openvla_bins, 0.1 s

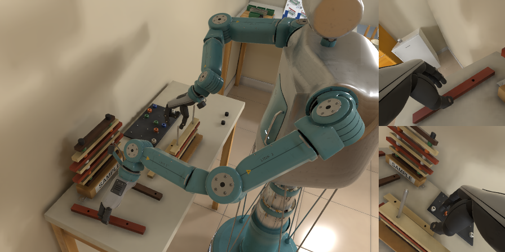R -53 -7 1178, -11 84 52, -94 -26 22, 19, tips 15 23 124, 15 71 126, 7 43 73. L -248 261 967, -29 68 67, 30 -60 74, 34, tips 15 -23 124, 21 -71 126, 4 -71 125. Camera 892, 6 -76 -65

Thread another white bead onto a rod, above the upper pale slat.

117 132 138 116 118 125 50 128 128 128 128 128 128 128 128 128 128 128 128 128 128 128 89 128 128 128 128 128 128 128 128 128
